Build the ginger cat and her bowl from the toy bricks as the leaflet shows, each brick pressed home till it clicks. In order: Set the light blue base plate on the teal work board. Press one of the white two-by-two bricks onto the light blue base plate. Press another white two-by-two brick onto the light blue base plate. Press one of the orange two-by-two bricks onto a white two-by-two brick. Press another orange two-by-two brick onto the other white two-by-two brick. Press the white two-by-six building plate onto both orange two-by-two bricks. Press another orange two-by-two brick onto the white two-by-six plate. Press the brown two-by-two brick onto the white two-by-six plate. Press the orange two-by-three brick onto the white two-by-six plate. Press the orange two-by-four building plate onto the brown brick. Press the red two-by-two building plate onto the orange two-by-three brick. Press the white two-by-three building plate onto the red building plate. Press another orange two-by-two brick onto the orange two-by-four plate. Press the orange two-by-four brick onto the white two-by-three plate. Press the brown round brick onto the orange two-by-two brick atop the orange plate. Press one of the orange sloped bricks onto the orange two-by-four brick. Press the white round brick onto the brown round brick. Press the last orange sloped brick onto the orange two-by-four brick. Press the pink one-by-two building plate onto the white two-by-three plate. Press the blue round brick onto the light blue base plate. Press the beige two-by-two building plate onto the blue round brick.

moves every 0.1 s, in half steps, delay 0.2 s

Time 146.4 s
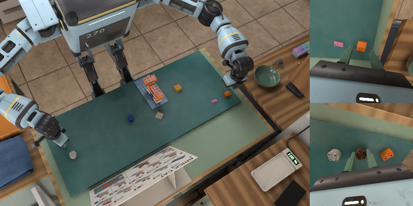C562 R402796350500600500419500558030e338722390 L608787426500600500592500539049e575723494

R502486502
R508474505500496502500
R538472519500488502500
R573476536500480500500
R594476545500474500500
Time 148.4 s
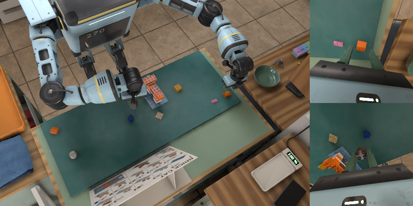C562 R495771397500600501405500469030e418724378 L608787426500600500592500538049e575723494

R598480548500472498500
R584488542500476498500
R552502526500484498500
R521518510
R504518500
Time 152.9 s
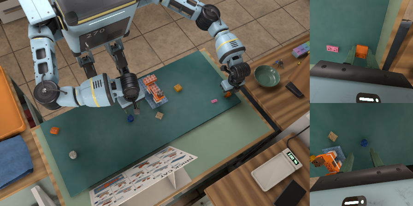C562 R479771380501600500415501448049e399722373 L608797425500600500592500538031e573728492

R407522435
R409524435
R407524435
R407522435
R407522435
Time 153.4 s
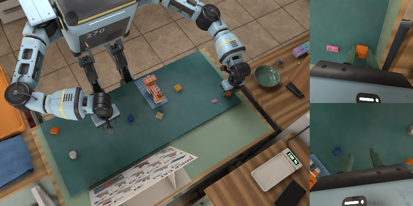C562 R450778360500600500415500447049e374723374 L608797425500600500592500538031e573728492

R407522435
R409524435500498500500
R415522438
R426518446
R447512462
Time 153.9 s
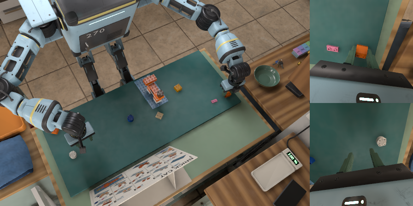C562 R426784344500600501416501446049e357723379 L608797425500600500592500538031e573728492

R468508478
R485504491
hold
hold
R500500500
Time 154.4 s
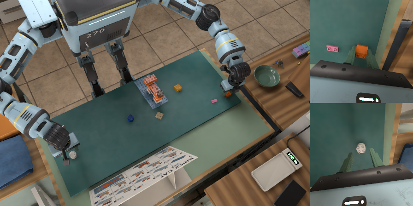C562 R416786336500600501416501446049e354723380 L608797425500600500592500538031e573728492

L498500500500502500500
L488496501500506500500
L472492500500510500500
L444482502500520500500
L418472504500530500500e515482537
L402466504500538502500e513480533
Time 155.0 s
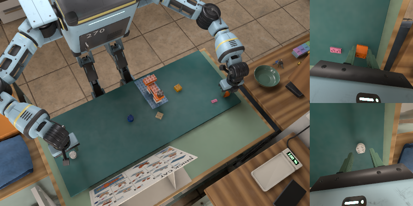C562 R416786336500600501416500446049e354723380 L601795425500600500595499530031e575727496

L392462502500542502500e510484523
R500502500 L386464503500542502500e507488513
L386460503500542502500
L386460503502542502500
L388462503502542502500
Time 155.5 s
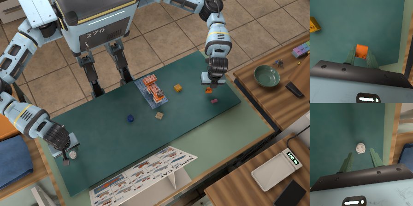C562 R416786336500600501416500446049e354723380 L572785426501600499600499491031e577723503

L386462503500542502500
L386462503500542502500
L388462503502542500500
L388462503502542500500
L386460503500542502500e479484441
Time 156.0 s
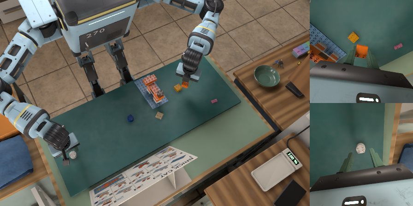C562 R416786336500600500416500446049e354723380 L540774427501600500588499453031e576721495

L388462503500542502500
L390462503500540502500
L392466502500540502500
L410484503500534500500
L434506503500524500500
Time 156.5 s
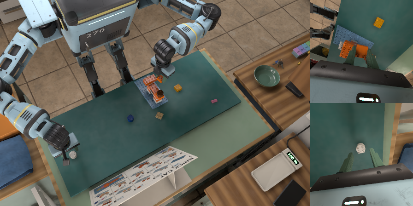C562 R416786336500600500416500446049e354723380 L512765427500600500566500425031e568717477

L464522501500512500500
L488528501500504500500
L500518500
L502504500500500502500
L500500500
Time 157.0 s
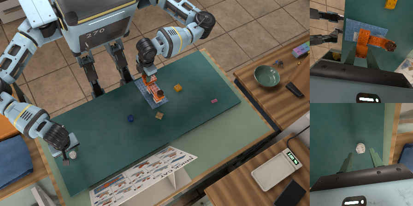C562 R416786336500600501416500446049e354723380 L500768428500600500553500415031e563720471

hold
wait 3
L502502500
L502506500
L504508502
L504510504
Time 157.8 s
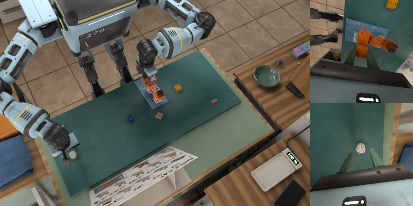C562 R416786336500600500416500446049e354723380 L500768428500600500553500415031e564720471

L504510504500502500500
L504510502
L502508502
L502506502
L502512502
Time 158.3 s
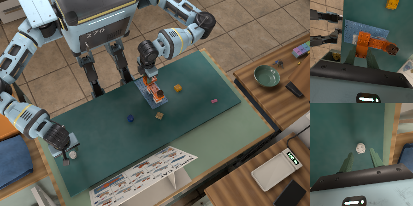C562 R416786336500600500416500446049e354723380 L501771428500600500552500415031e564722472

L502518502
L502524502
L502530502
L502530502
hold
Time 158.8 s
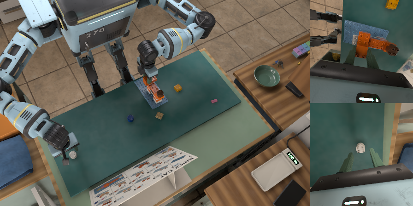C562 R415786337500600500416500446049e354723380 L501771428500600499552499415031e564722472

hold
L502512502
L502498502
L502496502
L500496502502500498500
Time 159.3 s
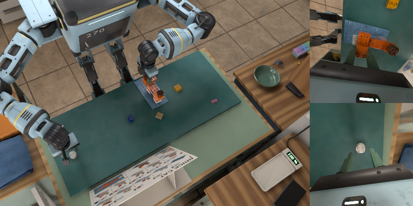C562 R416786336500600501416500446049e354723380 L502771428500600500553500415031e564722473

L500498502506498494500
L500498502509498489500
L500500500507500491500
hold
hold
